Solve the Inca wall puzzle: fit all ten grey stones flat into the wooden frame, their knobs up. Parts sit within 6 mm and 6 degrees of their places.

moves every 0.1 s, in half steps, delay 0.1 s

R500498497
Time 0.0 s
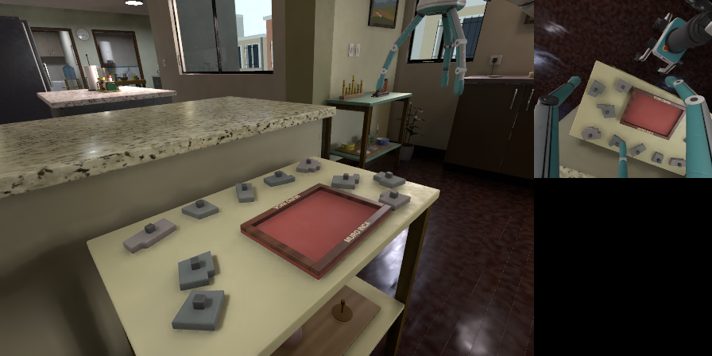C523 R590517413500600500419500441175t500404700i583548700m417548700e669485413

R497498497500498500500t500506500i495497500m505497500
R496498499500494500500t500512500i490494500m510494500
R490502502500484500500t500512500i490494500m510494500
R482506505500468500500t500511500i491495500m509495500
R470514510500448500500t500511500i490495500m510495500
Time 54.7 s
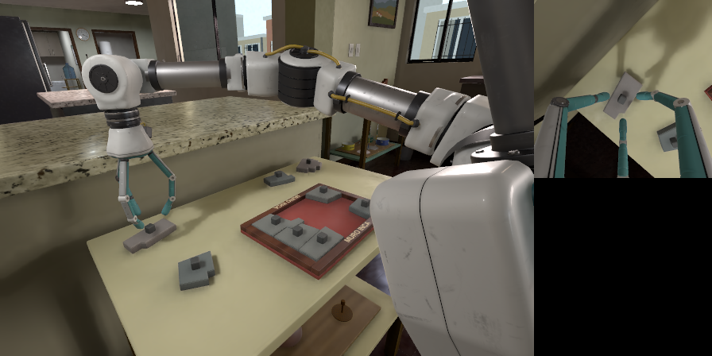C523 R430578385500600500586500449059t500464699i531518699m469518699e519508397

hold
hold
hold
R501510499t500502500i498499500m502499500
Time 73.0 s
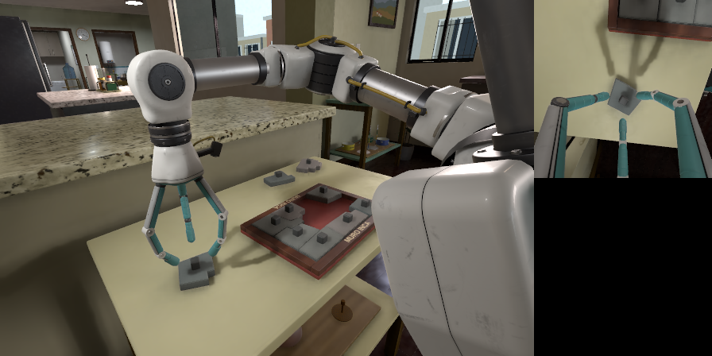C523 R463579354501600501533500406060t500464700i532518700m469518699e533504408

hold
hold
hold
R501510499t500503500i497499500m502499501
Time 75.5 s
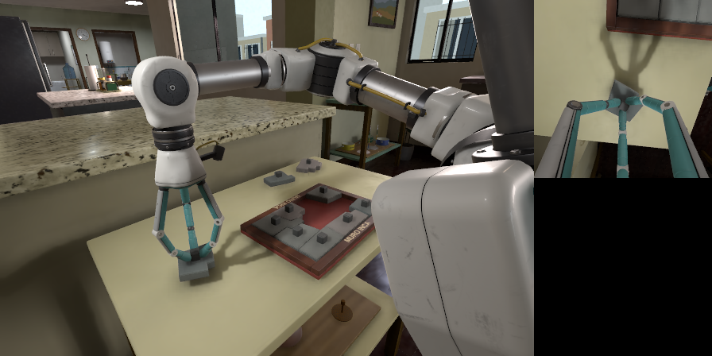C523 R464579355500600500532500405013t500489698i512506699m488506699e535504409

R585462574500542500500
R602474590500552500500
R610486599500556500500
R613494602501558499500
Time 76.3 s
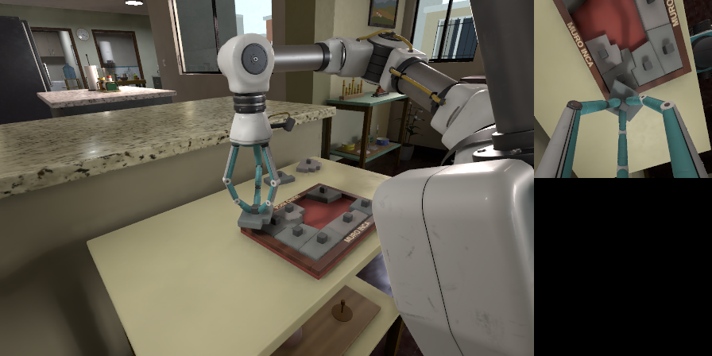C523 R494572383500600500478500402013t500489698i512506699m488506699e573501425

R613498602501560499500
R610498599501558499500
R606500592501554499500e634528494
R589506578501546499500e610526490
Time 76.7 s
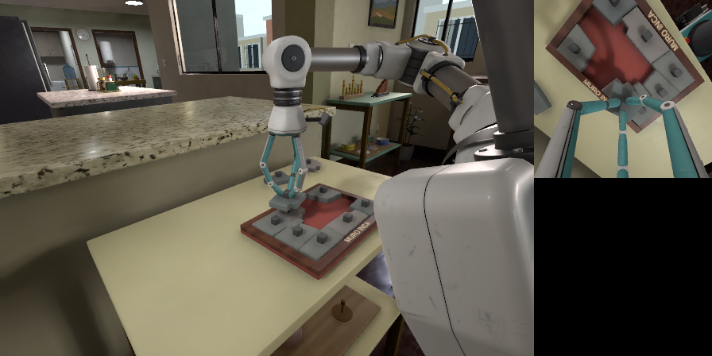C523 R513572400500600500447500415013t500489698i512506699m488507699e597504427

R569512558500536500500e583522489
R542518535
R521522518501512499500
R507518507
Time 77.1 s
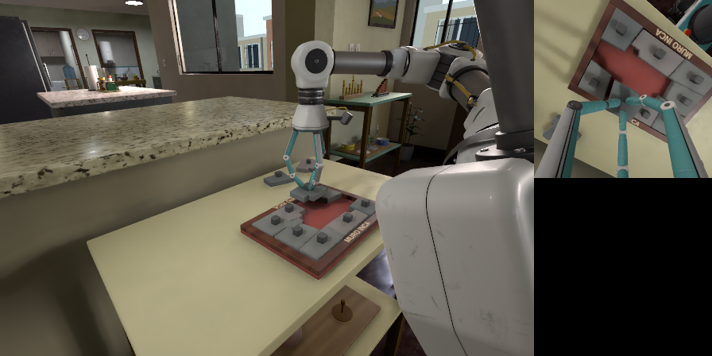C523 R525575411500600500430499429013t500489698i512506699m488507699e613508425

R503512500501502499500
R500506497
hold
hold
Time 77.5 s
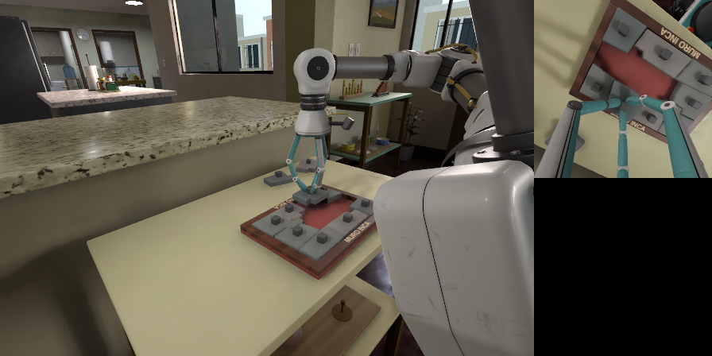C523 R527578412500600500428500430013t500489698i512506699m488507699e614509425

hold
R499498496
R499500496
R499504496
R499508496t500509497i481493493m518493493
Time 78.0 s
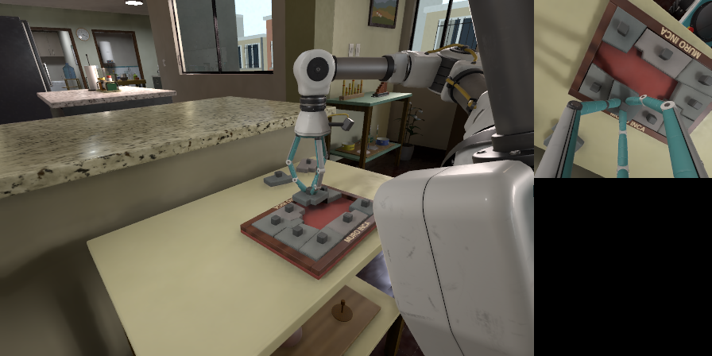C523 R527578412500600500428500430013t500489698i512506699m488507699e614509426

R499512496
R500516497
R499516499
R499514501
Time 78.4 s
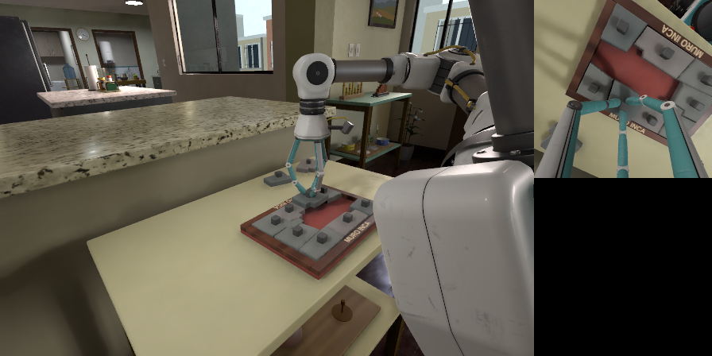C523 R526580412500600500428500430013t500489698i512506699m488507699e614510426

R499510501
R499506501
R499504501
R497502500
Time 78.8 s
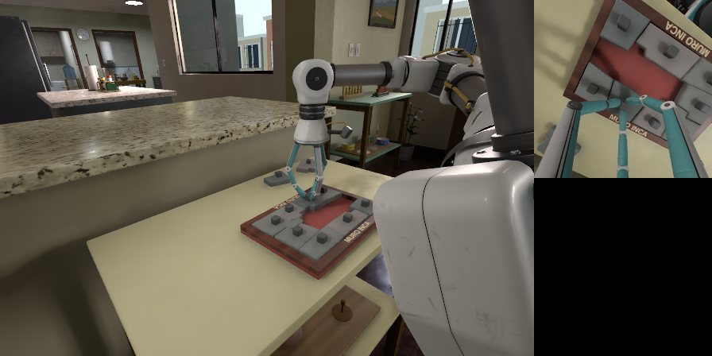C523 R526583412500600500428500430013t500489698i512506699m488507699e614511426

hold
R499500499
hold
hold
R500498497t500504499i490497497m509497497
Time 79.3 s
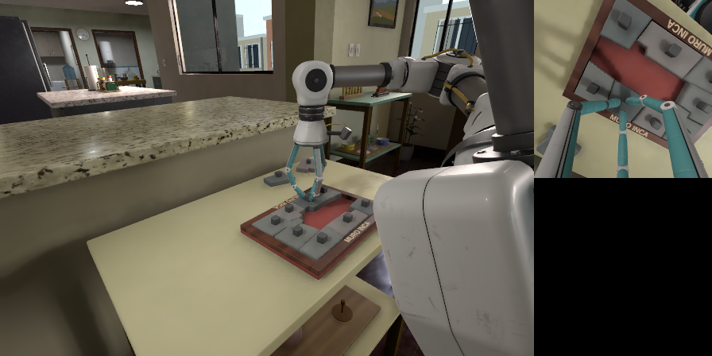C523 R526583413500600500428500430013t500489698i512506699m488507699e614512426

R500494497t500499500i499500500m500499500
R499484499i501500500m499500500
R499472501500502500500t500498500i501501500m499501500
R492460514t500498500i501501500m499501500
R485456533500506500500t500497500i501501500m498502500
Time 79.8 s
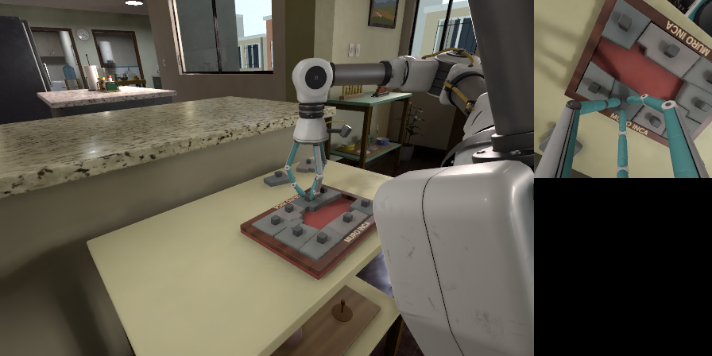C523 R526581413500600500428500430017t500487698i515507700m486507699e614511426

R473464568500510500500t500491500i507505499m493504500
R461476601500516500500t500485501i512507500m488507500e470492505
R450486632500520500500t500482501i515509500m485509500
R441492649501522501500t500487501
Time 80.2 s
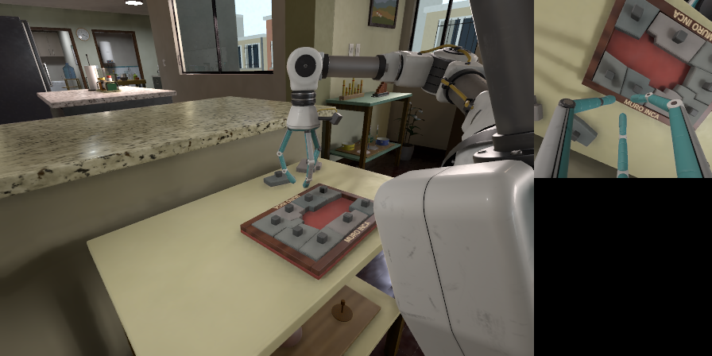C523 R521576424500600499424500435041t500474699i523513699m476513699e611510426

R440496654503524500500
R443502651503524500500
R452506627503520500500i501501500
R462510597503514500500
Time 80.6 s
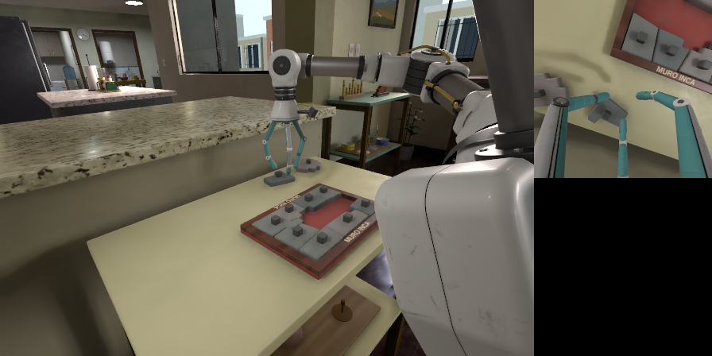C523 R512576449500600499416500445059t500464699i531517699m468518699e600510428

R477518561503510500500
R486520531
R495518511
R499512501
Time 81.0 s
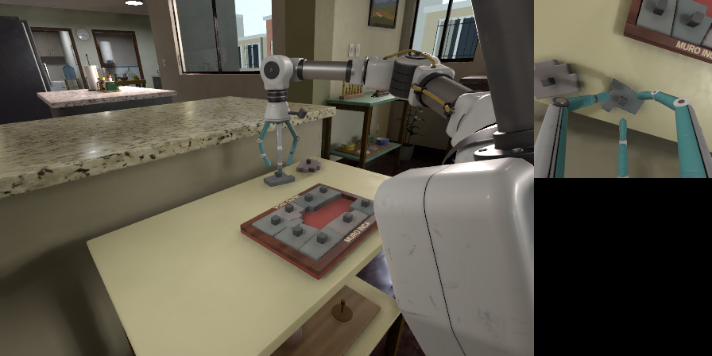C523 R508579460501600499413500450060t500464699i532518699m468518699e592511429

R500504497501500501500
R500500497
hold
hold
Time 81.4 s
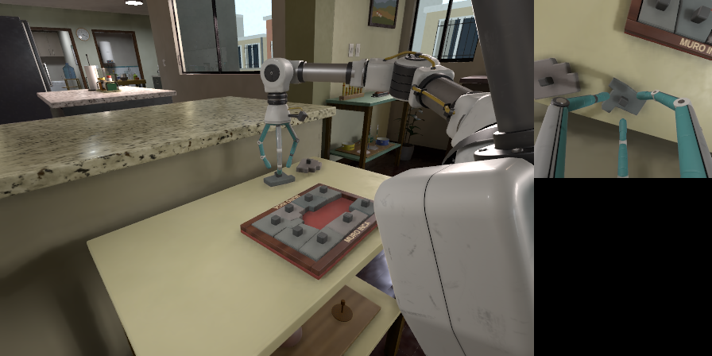C523 R508580460500600500413500450060t500464699i532518699m468518699e592512430

R500508497t500506500i495497500m504498500
R501518496t500511500i490495500m509495500
R501526496t500512500i490494500m510494500e500510503
R500524497t500512500i490494500m510494500
R500516497t500512500i490494500m510494500
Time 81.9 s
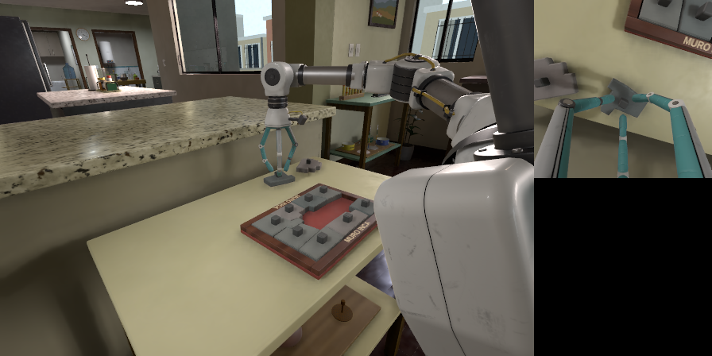C523 R508583460500600500413500450037t500476699i522513699m478513699e593513430

R501510499t500512500i490494500m510494500
Rt500505500i491495500m510494500
R500500497t500501500i496498500m500500501
Rt500504498i495498498m504498498
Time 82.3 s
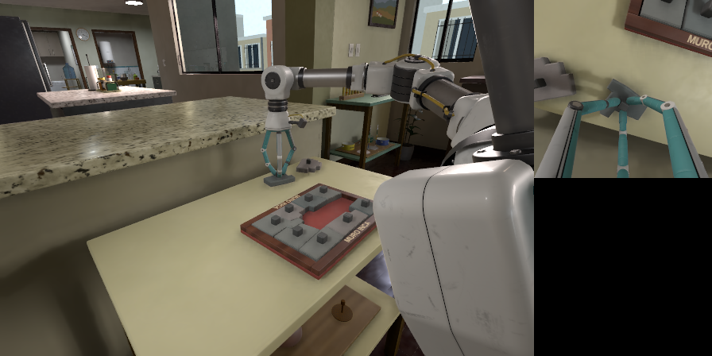C523 R508585460500600500413500450016t500487700i513507700m486508700e593513430

Rt500510496i489495495m511494495
Rt500515495i484491493m518490493
Rt500509497i489493495m512493495
hold
Ri489494496
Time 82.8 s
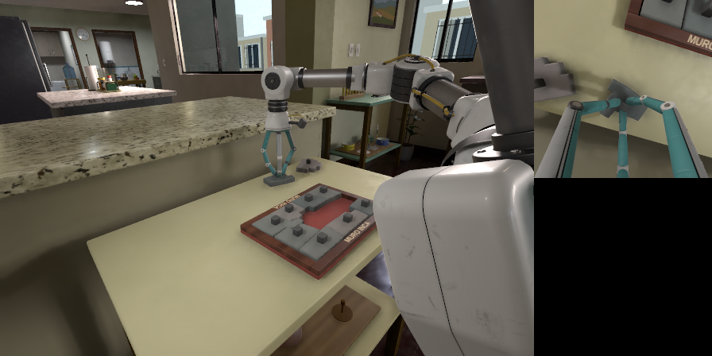C523 R508585460500600500413500450013t500489699i512506699m487507699e593514430

Ri488494495m512494495
hold
Rt500509497i487493495m513493495
hold
R500494497m514492495
R500486497t500510497i486492495
R500472497m515492495
R500456497501498501500t500511497i485491494m516492494
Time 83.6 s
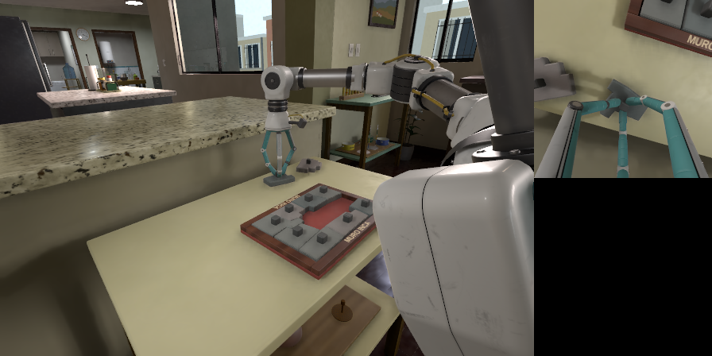C523 R508585460500600500413500450013t500489699i512507699m487507699e593513430

R503446491501490501500t500512496i483491493m517491493
R508440486500478500500
R515446476500460500500m517490493
R524454467500442500500
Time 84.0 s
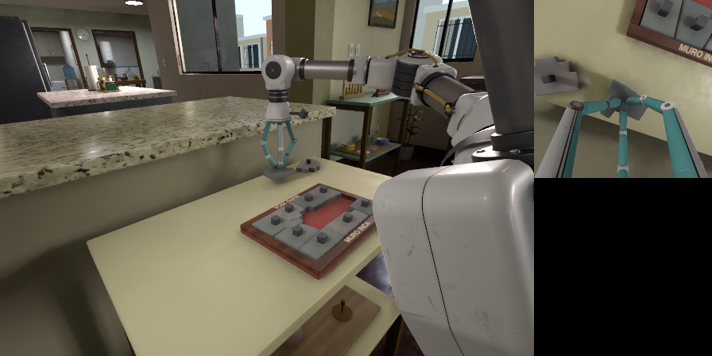C523 R509577459500600500417500444013t500490699i512507699m487508699e593511429

R529466459500426500500
R533480451500414500500
R535490450500408500500e542506497
R536494449500406500500e544504495
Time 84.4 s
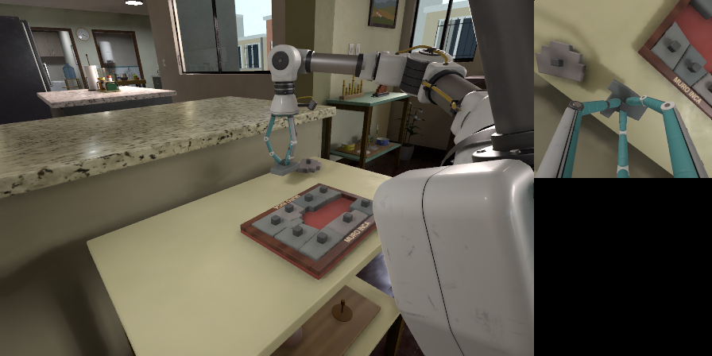C523 R513573453499600500446500416013t500490699i511507699m487507699e599510429

R536494449500406500500e544508495
R536496446499406499500e540514497
R536496449499404499500e540516497
R536496449500404500500e538512495
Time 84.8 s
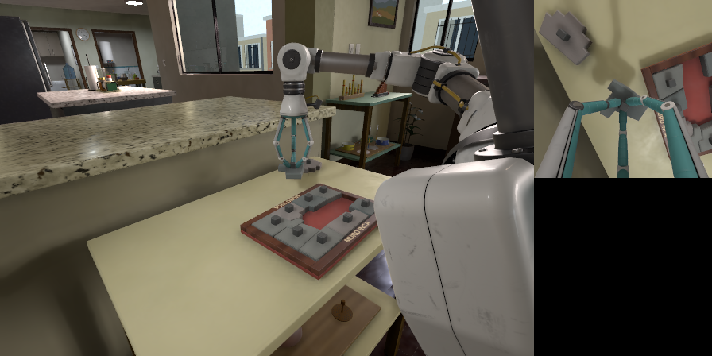C523 R519572445500600500496500400013t500490699i511507699m487507699e606510428

R536496449500404500500
R536496446500406500500
R535496447499406499500
R536496449499406499500
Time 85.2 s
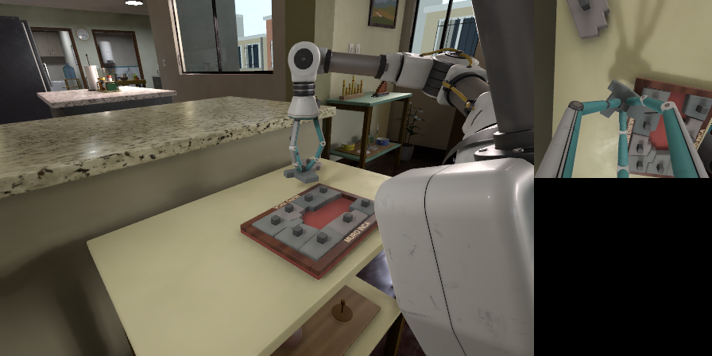C523 R525572437500600500547500412013t500490699i511507699m487507699e612512427

R536496449500406500500t500511496m518491493
R536496449500406500500e539512491
R537496447500404500500e538508490
R536496449499404499500
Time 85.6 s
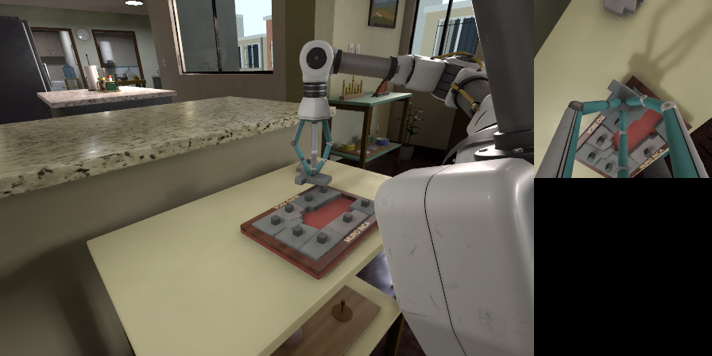C523 R531572429500600500585500447013t500490699i512507699m487508699e618514425

R535496447499404499500
R535496447499406499500
R535496447500406500500
R536496449500406500500
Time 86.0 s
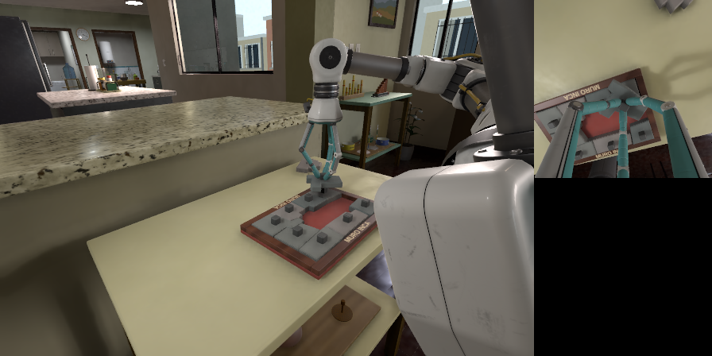C523 R537572421500600500600500498013t500490699i512507699m487508699e623515424

R536496449499406501500e535512487
R535498450497410500500
R529502456500420500500
R524508464500434500500
